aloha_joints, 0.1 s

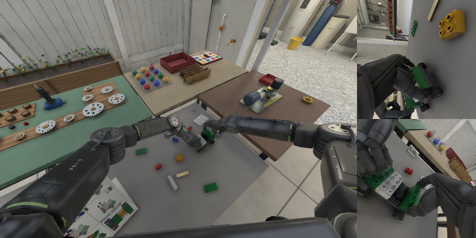R joints 69 53 -103 93 55 -28 30, 537 -216 823, -1 1 -100, 87 49 -1, 58, tips 13 5 104, 19 76 107, 5 75 104, -9 36 47, -18 35 42. L joints 63 3 -99 50 133 -51 -144, 487 -131 805, 30 -54 -79, 87 50 0, 42, tips 13 -1 104, 13 -75 105, 6 -37 61, -9 -34 54, -18 -33 49. Torso joints 764. Base. Head -4 49. Camera 128 -6 1431, 66 -5 -75, -7 -100 0
[1.099, 0.045, -1.728, 0.871, 2.325, -0.884, -2.513, 0.53, 0.013, -0.001, 0.104, 0.013, -0.075, 0.105, 0.006, -0.037, 0.061, -0.009, -0.034, 0.054, -0.018, -0.033, 0.049, 1.206, 0.920, -1.790, 1.619, 0.961, -0.482, 0.529, 0.71, 0.013, 0.005, 0.104, 0.019, 0.076, 0.107, 0.005, 0.075, 0.104, -0.009, 0.036, 0.047, -0.018, 0.035, 0.042, 0.764, 0.000, 0.000, 0.000, -0.074, 0.852]

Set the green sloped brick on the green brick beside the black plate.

[1.102, 0.048, -1.729, 0.880, 2.324, -0.881, -2.508, 0.50, 0.013, -0.003, 0.104, 0.013, -0.074, 0.105, 0.006, -0.037, 0.061, -0.009, -0.034, 0.054, -0.018, -0.033, 0.049, 1.212, 0.928, -1.787, 1.633, 0.964, -0.495, 0.530, 0.54, 0.013, 0.015, 0.104, 0.019, 0.073, 0.108, 0.005, 0.069, 0.104, -0.009, 0.036, 0.047, -0.018, 0.035, 0.042, 0.763, 0.000, 0.000, -0.001, -0.074, 0.852]
